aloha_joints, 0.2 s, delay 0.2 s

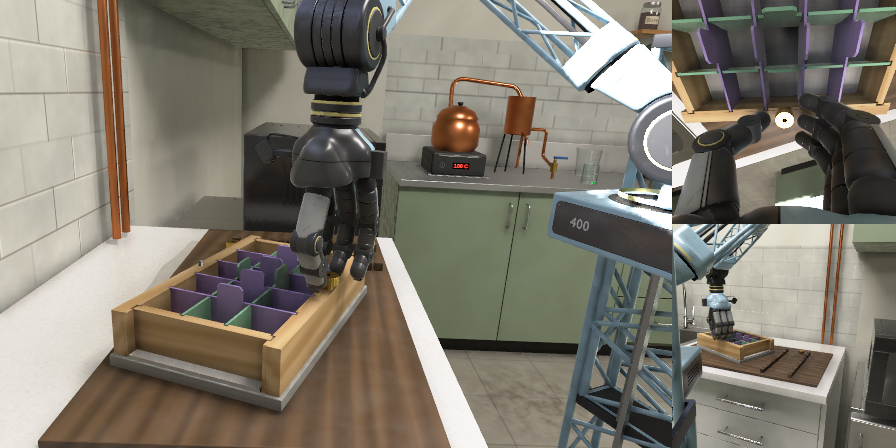R joints 60 49 72 118 123 -60 1, 615 -69 116, 0 -1 -100, -76 -65 1, 36, tips 0 -31 176, 30 28 178, 0 29 178, -30 29 178. Torso joints 561. Camera 865 461 331, -42 -87 -26, -90 42 6
[1.046, 0.858, 1.264, 2.060, 2.145, -1.045, 0.026, 0.24, 0.000, -0.031, 0.176, 0.030, 0.028, 0.178, 0.000, 0.029, 0.178, -0.030, 0.029, 0.178, 0.561]

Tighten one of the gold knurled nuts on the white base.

[1.081, 0.974, 1.368, 2.059, 2.047, -1.160, -0.660, 0.24, 0.000, -0.030, 0.176, 0.030, 0.028, 0.178, 0.000, 0.029, 0.178, -0.030, 0.028, 0.178, 0.561]
